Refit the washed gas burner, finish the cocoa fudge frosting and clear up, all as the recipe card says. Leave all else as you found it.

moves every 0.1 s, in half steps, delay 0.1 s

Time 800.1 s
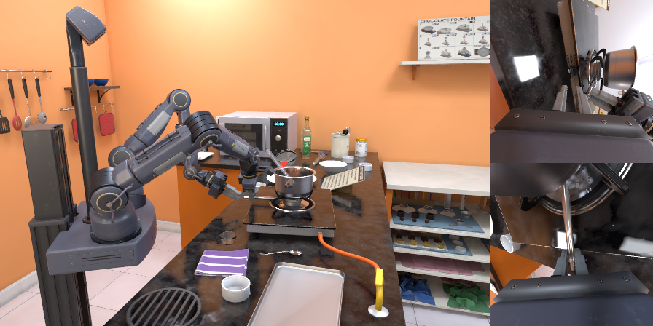C514 R507625604508591541482542411012e467540516 L493628618587543475533412466016e429526640

L478494491529526491500
L478494491528526490500
L478494491526524492500e490492502
L478494491528524493500
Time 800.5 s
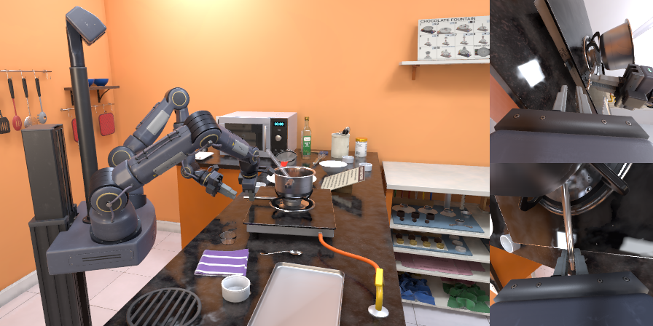C514 R507626603508591541482542411012e467540516 L488627616584543468519420443016e427525639

L478494491528524493500
L478494491529526491500
L478494491529526491500
L477494493526526492500
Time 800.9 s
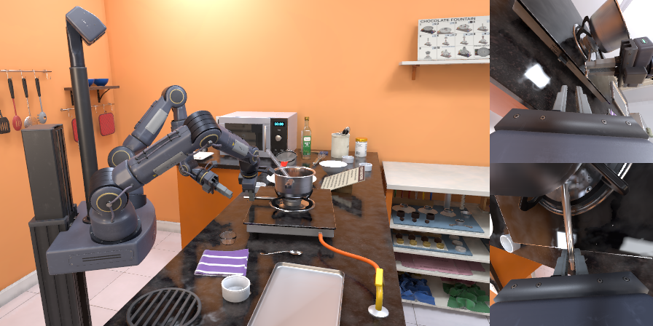C514 R507626604508591541482542411012e467540516 L484626615581546462503433425016e425522638

L477494493526524492500
L478494491529524491500
L478494491529526491500
L477494493528526493500
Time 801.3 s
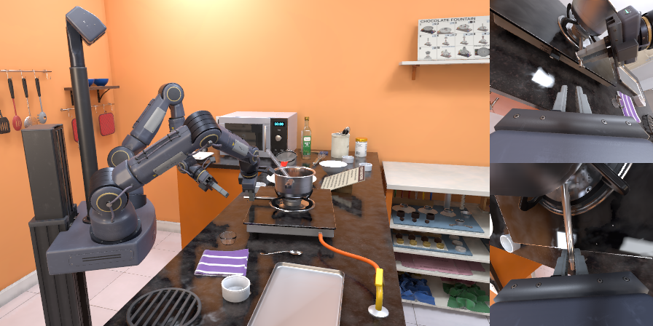C514 R507626604508591541482542411012e467540516 L480625613576549458484451414016e422519636

L478494494526524492500
L478494494528524490500
L477496493528524493500
L477494493528526493500
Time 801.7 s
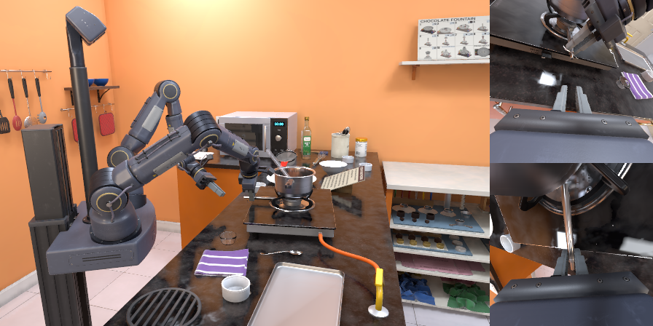C514 R507626604508591541482542411012e467540516 L475624612571554455465470411016e418516635

L478494494529526491500
L478496494526524492500
L478496494525522493500
L483496495521518495500
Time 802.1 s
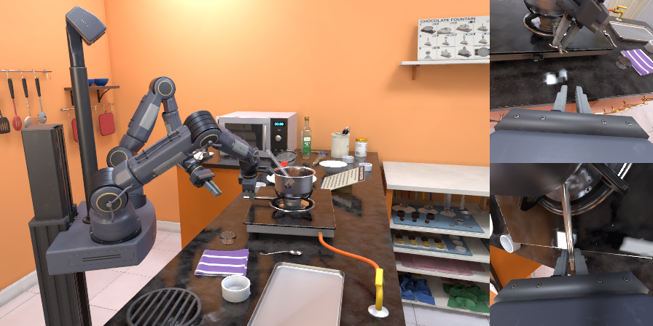C514 R507626603508591541482542411012e467540516 L471623611566559453448491415016e414513633

L491496495515512495500
L511498494
L534498493503502500500
L563500487
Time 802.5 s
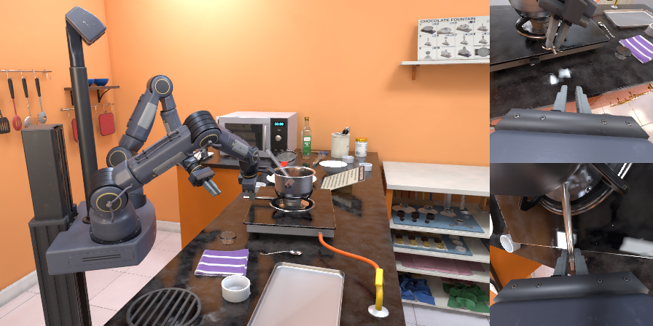C514 R507625603508591541482542411012e467540516 L471623610564562454442500419016e412512631

L583500480
L573498482
L550498489
L524496495
